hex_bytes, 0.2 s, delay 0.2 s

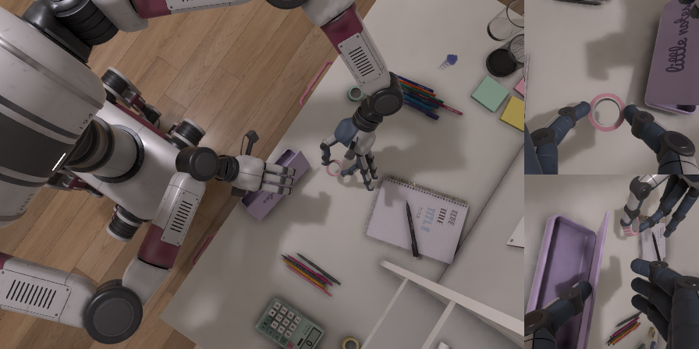R 50 879 66, 78 62 -9, 59 -77 -24, 43, tips 0 -32 145, 23 30 147, 0 30 147, -23 30 147. L 191 907 105, -28 79 -55, -86 4 50, 37, tips 0 23 147, 23 -102 130, 0 -32 150, -23 -104 128. Camera 983, 0 100 9, 100 0 0

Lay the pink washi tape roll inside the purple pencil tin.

754893842800800800A738008008008008008008008008008008008007D09527D19137EE6AAD2C800800800800800800800800800800800800
